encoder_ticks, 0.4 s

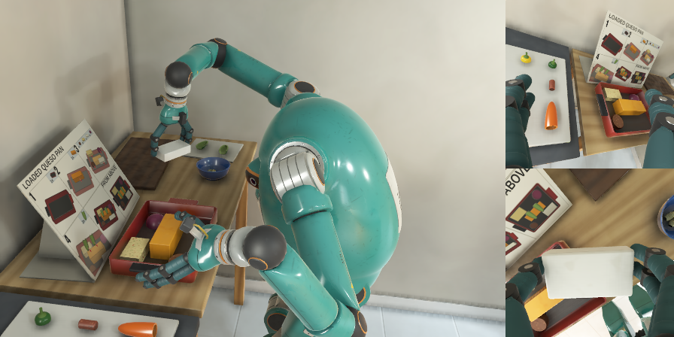R joints 121 53 -75 114 -82 96 31, 435 -77 206, 18 -12 -98, -56 -83 -1, 95, tips 0 -58 146, 12 54 147, -12 54 147. L joints -10 38 85 129 -69 86 -87, 271 476 254, 86 -35 -37, -19 -89 41, 126, tips 0 75 145, 12 -74 147, -12 -74 147. Torso joints 432. Base. Camera 2 1232 824, 12 -89 -45, -99 -16 3
3422,2647,1200,3343,1117,3143,2404,95,0,-58,146,12,54,147,-12,54,147,1940,2482,3011,3519,1260,3028,1054,126,0,75,145,12,-74,147,-12,-74,147,432,0,0,2048

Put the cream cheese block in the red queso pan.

3439,2527,1204,3422,1104,3100,2412,80,0,-47,147,12,46,147,-12,46,147,1940,2483,3013,3519,1262,3028,1055,126,0,75,145,12,-74,147,-12,-74,147,431,0,0,2048
